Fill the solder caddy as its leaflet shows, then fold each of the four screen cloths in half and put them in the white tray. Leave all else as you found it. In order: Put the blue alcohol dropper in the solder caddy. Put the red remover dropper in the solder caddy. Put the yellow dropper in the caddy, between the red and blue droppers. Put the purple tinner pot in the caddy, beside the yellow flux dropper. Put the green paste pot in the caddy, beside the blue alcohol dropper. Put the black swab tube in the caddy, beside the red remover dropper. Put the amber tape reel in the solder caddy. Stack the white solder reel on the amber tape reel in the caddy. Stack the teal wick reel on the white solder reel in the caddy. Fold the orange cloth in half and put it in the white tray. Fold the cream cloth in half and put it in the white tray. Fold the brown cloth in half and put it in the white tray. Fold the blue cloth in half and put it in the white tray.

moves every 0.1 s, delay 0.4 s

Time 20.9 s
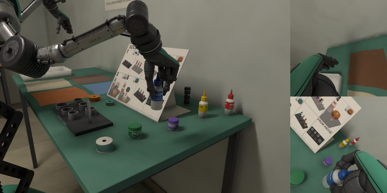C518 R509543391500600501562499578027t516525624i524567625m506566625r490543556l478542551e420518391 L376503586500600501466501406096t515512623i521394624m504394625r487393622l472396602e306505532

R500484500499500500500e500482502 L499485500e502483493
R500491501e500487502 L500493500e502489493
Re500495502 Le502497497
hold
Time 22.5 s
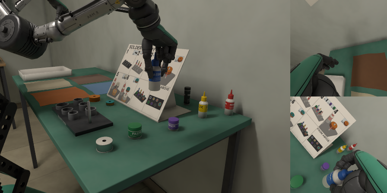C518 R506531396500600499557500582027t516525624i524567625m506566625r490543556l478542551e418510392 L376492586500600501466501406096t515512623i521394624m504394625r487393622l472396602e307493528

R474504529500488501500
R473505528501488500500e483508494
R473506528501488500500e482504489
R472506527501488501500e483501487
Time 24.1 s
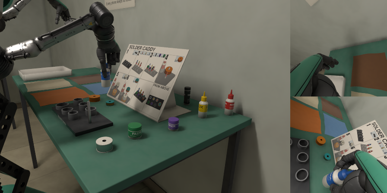C518 R461542442501600500493500600027t516525624i524567625m506566625r490543556l478542551e394522388 L376492586500600501466501406096t515512623i521394624m504394625r487393622l472396602e307493528

R470510522501489500500
R471511521501489500500
R471512521500491500500
R472514521500493500500
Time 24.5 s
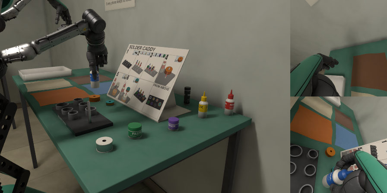C518 R448546452501600501476499597027t516525624i524567625m506566625r490543556l478542551e390524388 L376492586500600501466501406096t515512623i521394624m504394625r487393622l472396602e307493528

R475516519501495500500
R480517515
R485516511
R490513507
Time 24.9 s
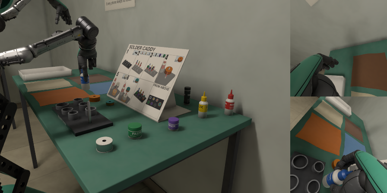C518 R437551460501600501463499593027t515524624i523567625m507566625r490543556l478542551e387525389 L376492586500600501466501406096t515512623i521394624m504394625r487393622l472396602e307493528

R495509504
R497505502
R499502501
hold
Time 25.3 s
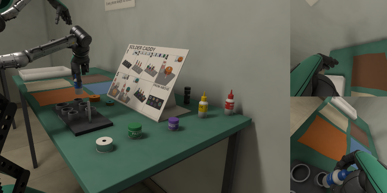C518 R428559467501600501458499591027t515524624i523567625m507566625r490543556l478542551e382527390 L376492586500600501466501406096t515512623i521394624m504394625r487393622l472396602e307493528

hold
hold
R500500500
R500502500
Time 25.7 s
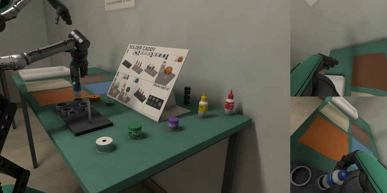C518 R427561468501600502459499591027t515524624i523567625m507566625r490543556l478542551e381527390 L376492586500600501466501406096t515512623i521394624m504394625r487393622l472396602e307493528

R499504500499500501500
R499506500498500501500
R499505500
R499503500499500500500
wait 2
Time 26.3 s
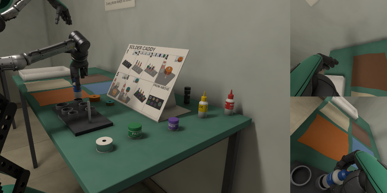C518 R427563468500600501459499591027t515524624i523567625m507566625r490543556l478542551e382527390 L376492586500600501466501406096t515512623i521394624m504394625r487393622l472396602e307493528

hold
R500500500
R500501500
R500502500
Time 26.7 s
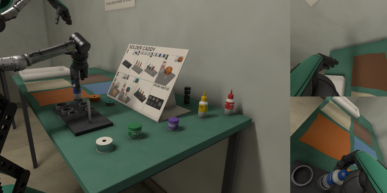C518 R426564468500600499459500591027t515524624i523567625m507566625r490543556l478542551e382527390 L376492586500600501466501406096t515512623i521394624m504394625r487393622l472396602e307493528

R500503500
R500505500
R500506500
R500507500
R500507500
R500507500
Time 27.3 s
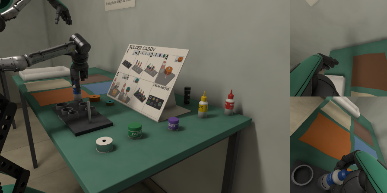C518 R427565468500600499459501591027t515524624i523567625m507566625r490543556l478542551e381527390 L376492586500600501466501406096t515512623i521394624m504394625r487393622l472396602e307493528

R500507501
R500505501
R500504500
hold
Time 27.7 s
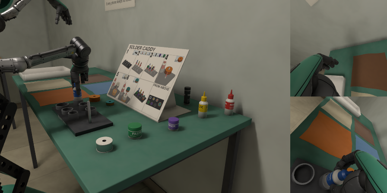C518 R427568468500600499459501591027t515524624i523567625m507566625r490543556l478542551e381527390 L376492586500600501466501406096t515512623i521394624m504394625r487393622l472396602e307493528

R500502500
hold
hold
hold
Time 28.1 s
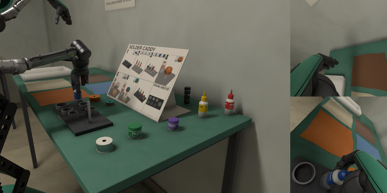C518 R427571468500600499459500591027t515524624i523567625m507566625r490543556l478542551e381528391 L376492586500600501466501406096t515512623i521394624m504394625r487393622l472396602e307493528

Rt500507498i500497499m500497499
Rt500499500i500499500m500499500
Ri500501500m500501500
Rt500499500i500502500m500502500
Rt500499500i500503500m500503500
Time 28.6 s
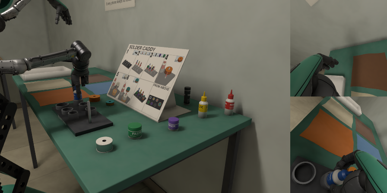C518 R427571468500600499459501591027t515524624i523567625m507566625r490543556l478542551e381528391 L376492586500600501466501406096t515512623i521394624m504394625r487393622l472396602e307493528

Rt500498500i500503500m500503500
Rt500492500i500508500m500510500r500500503l501498502
Rt500488500i500513500m500514500r500499503l500499503
Rt500491500r500498507l501498506
Rt500495500r500499504
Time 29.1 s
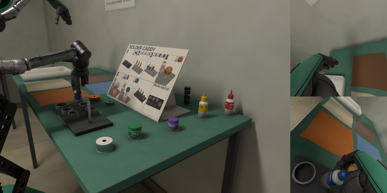C518 R427571468500600499459501591033t515522624i523570625m507568625r490543556l478542551e381528391 L376492586500600501466501406096t515512623i521394624m504394625r487393622l472396602e307493528

Rl500500503
Rr500500502l500500502
Rl500500502
Rr500500502
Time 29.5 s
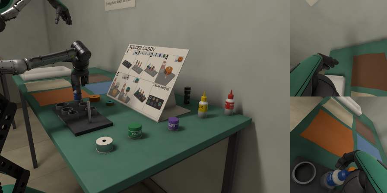C518 R427571468500600499459501591056t515511624i523582625m507582625r490541561l479540556e381528391 L376492586500600501466501406096t515512623i521394624m504394625r487393622l472396602e307493528

R500498500r500500502
R500496500
R500493499
R500489499r500499501
R500484500
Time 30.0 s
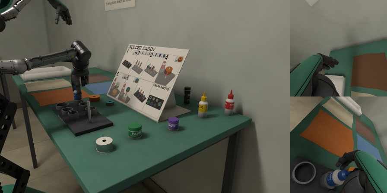C518 R427571468500600499459501591058t515510624i523583625m507583625r490541564l478539559e381528391 L376492586500600501466501406096t515512623i521394624m504394625r487393622l472396602e307493528

R499478500
R500475499e504500501
R502474498
R504474496
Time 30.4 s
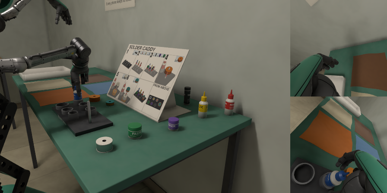C518 R427566468500600499459501591058t515510624i523583625m507583625r490540566l479540559e382527390 L376492586500600501466501406096t515512623i521394624m504394625r487393622l472396602e307493528

R507474493
R511477491500501500500
R515482488500504500500
R518488487500507500500
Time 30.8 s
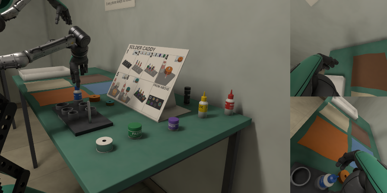C518 R427555467500600500459500591058t515510624i523583625m507583625r490540566l479540559e384527390 L376492586500600501466501406096t515512623i521394624m504394625r487393622l472396602e307493528

R518492488500510501500
R516494490500512501500
R515496490500513500500
R514498491500513499500
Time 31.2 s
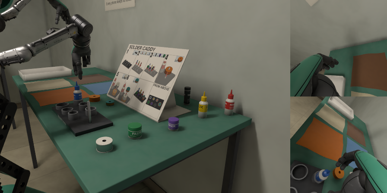C518 R433547463500600500464500593058t515510624i523583625m507583625r490540566l479540559e387526389 L376492586500600501466501406096t515512623i521394624m504394625r487393622l472396602e307493528

R513499492499512500500
R511499493499511500500
R509499495500509500500
R507499496500507499500
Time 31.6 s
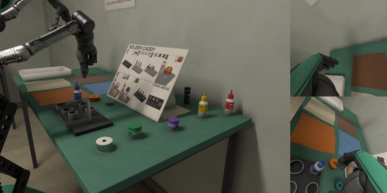C518 R439545459500600500479499598058t515510624i523583625m507583625r490540566l479540559e386526389 L376492586500600501466501406096t515512623i521394624m504394625r487393622l472396602e307493528

R504499497500504499500
R502500499500502500500
hold
R500500500
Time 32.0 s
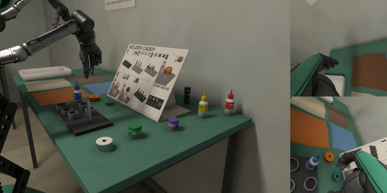C518 R444545456500600500495500600058t515510624i523583625m507583625r490540566l479540559e384526389 L376492586500600501466501406096t515512623i521394624m504394625r487393622l472396602e307493528

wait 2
B499499501
B496496503
B492491506
B487486509
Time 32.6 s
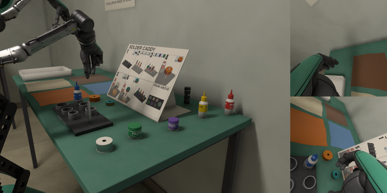C518 R445545455500600500497500600058t515510624i523583625m507583625r490540566l479540559e384526389 L376492586500600501466501406096t515512623i521394624m504394625r487393622l472396602e307493528

B483481512
B480477515
B477474517
B474471519
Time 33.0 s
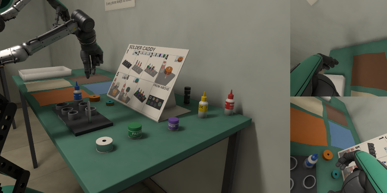C518 R446545455500600500496500600058t515510624i523583625m507583625r490540566l479540559e387526386 L375492584500600500467500406096t515512623i521394624m504394625r487393622l472396602e308493523

B472468521
B470466522
B469465522
B469465523
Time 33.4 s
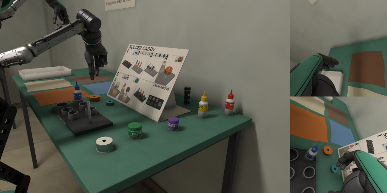C518 R451545449500600500492500600058t515510624i523583625m507583625r490540566l479540559e394526380 L376492575500600501470501404096t515512623i521394624m504394625r487393622l472396602e311493514

B469466523
B470467521
B473469520
B475471519
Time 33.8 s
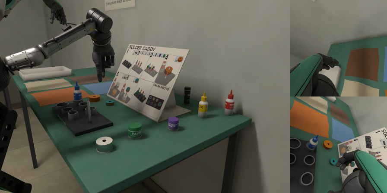C518 R461545439500600500485500599058t515510624i523583625m507583625r490540566l479540559e411526365 L377492560500600501477501403096t515512623i521394624m504394625r487393622l472396602e317493492

B477475517
B480479514
B485483511
B489487508
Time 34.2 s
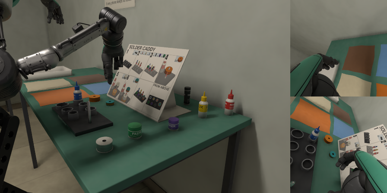C518 R470545432500600500479500598058t515510624i523583625m507583625r490540566l479540559e422526357 L378491548500600501483501401096t515512623i521394624m504394625r487393622l472396602e322493479

R499499502 B493492505
hold
B499499501
hold
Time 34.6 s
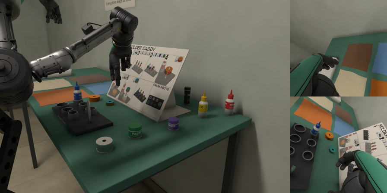C518 R476545428500600500475500597058t515510624i523583625m507583625r490540566l479540559e431526350 L380491539500600501487501401096t515512623i521394624m504394625r487393622l472396602e326493468

B499498501
B498497501
B497497502
B496497502
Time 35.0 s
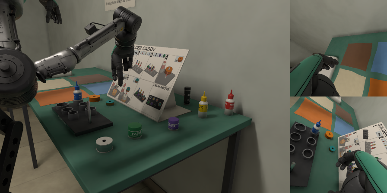C518 R478545427500600500474500597058t515510624i523583625m507583625r490540566l479540559e434526349 L381492538500600501488501401096t515512623i521394624m504394625r487393622l472396602e327493466

B496496503
B496495504
B495495504
B494494504
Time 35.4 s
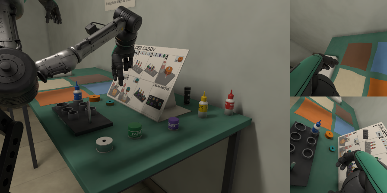C518 R479545426500600500474500596058t515510624i523583625m507583625r490540566l479540559e435526348 L381492537500600501489501401096t515512623i521394624m504394625r487393622l472396602e328493464

B494493504
B494493504
B494493504
B493493505
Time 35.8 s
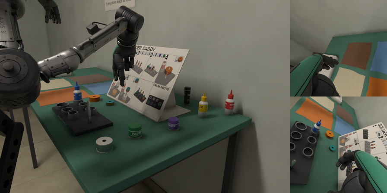C518 R480545426500600500473500596058t515510624i523583625m507583625r490540566l479540559e437526347 L381492536500600501490501401096t515512623i521394624m504394625r487393622l472396602e329493462

B493492506
B493492505
B493492505
B492492505
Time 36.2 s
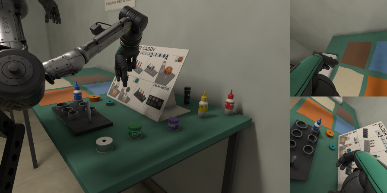C518 R482545424500600500471500596058t515510624i523583625m507583625r490540566l479540559e441526344 L382492532500600501491501400096t515512623i521394624m504394625r487393622l472396602e331493458

B492492506
B493492505
B493492505
B493492505
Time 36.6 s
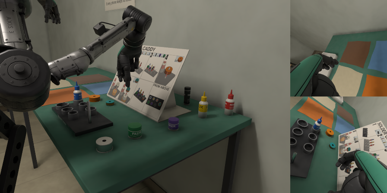C518 R484545423500600500470500595058t515510624i523583625m507583625r490540566l479540559e444526343 L382492530500600501492501400096t515512623i521394624m504394625r487393622l472396602e332493455

B493493505
B494493505
B494493505
B494493504
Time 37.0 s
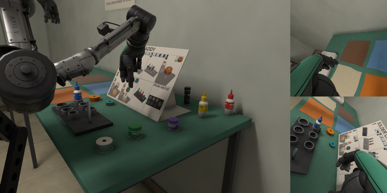C518 R487545421500600500468500595058t515510624i523583625m507583625r490540566l479540559e448526341 L383492526500600501494501400096t515512623i521394624m504394625r487393622l472396602e335493451

B494494503
B495495503
B496496503
B496496503
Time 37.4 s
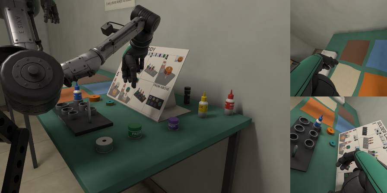C518 R489545420500600500467500594058t515510624i523583625m507583625r490540566l479540559e451526339 L384492524500600501496501400096t515512623i521394624m504394625r487393622l472396602e336493447

B497496503
B498497502
B498498501
hold
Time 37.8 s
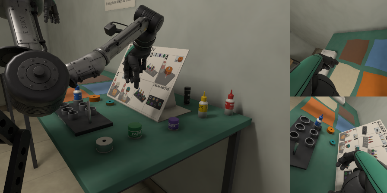C518 R491545419500600500466500594058t515510624i523583625m507583625r490540566l479540559e454526337 L385492521500600501497501400096t515512623i521394624m504394625r487393622l472396602e338493444

B499499501
hold
hold
hold
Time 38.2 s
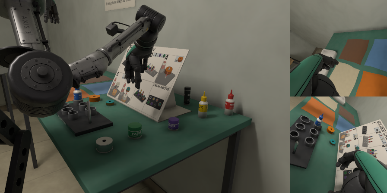C518 R492545418500600500466500594058t515510624i523583625m507583625r490540566l479540559e455526336 L385492520500600501497501400096t515512623i521394624m504394625r487393622l472396602e339493443

hold
hold
hold
hold
